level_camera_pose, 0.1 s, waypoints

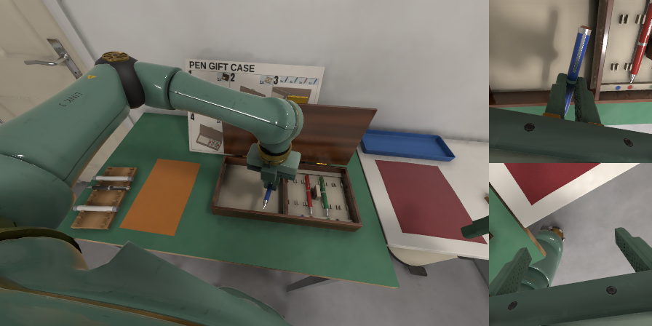R 488 354 86, 0 100 0, 92 0 -39, 110. L 71 418 253, 6 100 -3, 94 -7 -34, 12. Base. Head 23 52. Camera 508, 0 79 61, 100 0 0
R622589272500600500592500461110 L518604313506600497594493466012 B500500500 E500500

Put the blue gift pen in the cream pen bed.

L533605313508600499598492480008
